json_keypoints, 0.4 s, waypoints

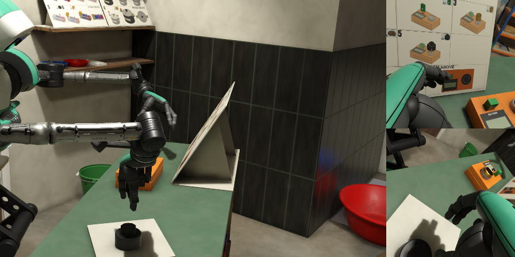R 469 -294 106, 1 1 -100, -27 96 1, 48, tips 15 15 125, 24 79 125, 7 78 125, -10 40 66, -21 39 60. L 523 264 141, -16 -75 -64, -98 21 0, 96, tips 15 12 123, 21 -106 124, 4 -106 125, -13 -107 122, -28 -104 102. Base. Camera 510 -1332 572, 9 96 -27, 100 -8 6
{"right": {"points": [468.1, -295.6, 226.0, 478.0, -326.9, 105.7, 459.5, -261.4, 106.4], "thumb": [14.9, 15.5, 124.5], "index": [23.9, 78.5, 125.2], "middle": [6.6, 78.4, 125.4], "ring": [-9.5, 40.2, 66.0], "little": [-21.0, 38.9, 59.8]}, "left": {"points": [541.9, 353.9, 218.2, 465.9, 276.3, 140.9, 579.4, 252.2, 140.6], "thumb": [15.1, 12.0, 123.1], "index": [21.1, -105.7, 124.2], "middle": [4.0, -106.2, 125.3], "ring": [-12.5, -106.9, 121.5], "little": [-28.1, -104.4, 102.2]}, "base": [0.0, 0.0, 0.000]}

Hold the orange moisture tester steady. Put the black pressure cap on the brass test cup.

{"right": {"points": [467.8, -330.2, 217.2, 486.0, -359.2, 97.3, 449.5, -301.5, 97.2], "thumb": [15.1, 14.8, 124.5], "index": [23.9, 78.6, 125.1], "little": [-21.6, 38.9, 59.5]}, "left": {"points": [541.8, 354.0, 218.3, 465.8, 276.3, 141.2, 579.3, 252.2, 140.8]}, "base": [0.0, -0.1, 0.000]}
